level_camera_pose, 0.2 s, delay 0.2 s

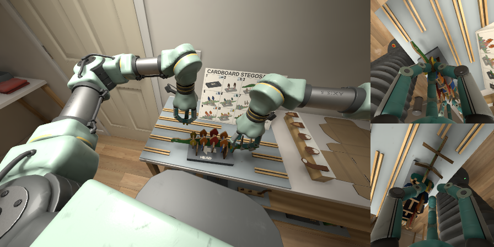R 221 424 274, 1 100 1, -14 1 -99, 26, tips 0 -23 147, 17 10 146, -17 10 146. L 3 384 363, 1 100 2, 19 -2 98, 1, tips 0 12 145, 6 -4 144, -5 -5 144. Base. Camera 586, 0 75 66, 100 0 0
R555606319501600501486501401026t500500500i500500500m500500500 L501596341501600502519498598001t500500500i500500500m500500500 B500500500

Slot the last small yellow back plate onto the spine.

R579593316500600500486500401024t500503500 L528587334502600503517496599005t500479487i488514489m512515488
